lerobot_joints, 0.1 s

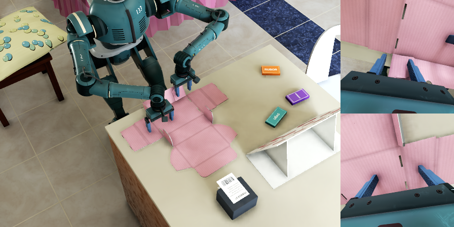R joints 86 21 -96 78 -92 82 -125, 521 -83 15, 0 0 -100, 3 -100 0, 110. L joints 85 32 -91 104 85 -87 75, 432 100 45, 1 0 -100, 5 -100 0, 58. Torso joints 267. Base. Camera 1572 -580 1536, -55 29 -78, 52 86 -5
{"right_j1.pos": 85.5, "right_j2.pos": 20.9, "right_j3.pos": -96.1, "right_j4.pos": 77.7, "right_j5.pos": -92.3, "right_j6.pos": 81.7, "right_j7.pos": -124.7, "right_grip.pos": 100, "left_j1.pos": 85.2, "left_j2.pos": 32.4, "left_j3.pos": -91.3, "left_j4.pos": 104.4, "left_j5.pos": 84.9, "left_j6.pos": -87.3, "left_j7.pos": 75.2, "left_grip.pos": 52, "t1.pos": 266.7, "forward.pos": 0.0, "left.pos": 0.0, "turn_left.pos": 0.0}

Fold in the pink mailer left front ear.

{"right_j1.pos": 84.7, "right_j2.pos": 20.5, "right_j3.pos": -96.5, "right_j4.pos": 76.8, "right_j5.pos": -92.5, "right_j6.pos": 81.1, "right_j7.pos": -125.2, "right_grip.pos": 100, "left_j1.pos": 85.8, "left_j2.pos": 32.3, "left_j3.pos": -93.1, "left_j4.pos": 104.9, "left_j5.pos": 85.1, "left_j6.pos": -85.9, "left_j7.pos": 76.0, "left_grip.pos": 52, "t1.pos": 264.5, "forward.pos": 0.0, "left.pos": 0.0, "turn_left.pos": 0.0}
